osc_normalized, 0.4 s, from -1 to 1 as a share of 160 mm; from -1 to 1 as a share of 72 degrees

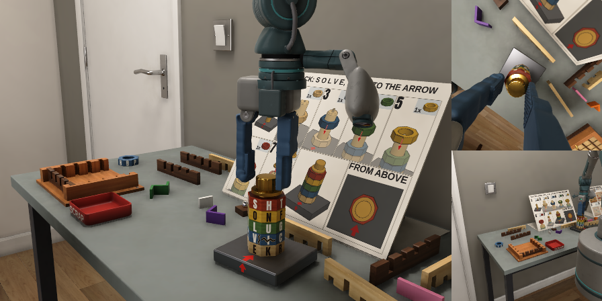R 618 -49 136, 0 -1 -100, 80 -60 0, 42. Base. Camera 421 -676 340, 18 95 -24, 98 -19 0

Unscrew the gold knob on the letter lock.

[-0.043, -0.009, -0.008, -0.002, 0.000, -0.309, 0.96, 0.000, 0.000, 0.000]
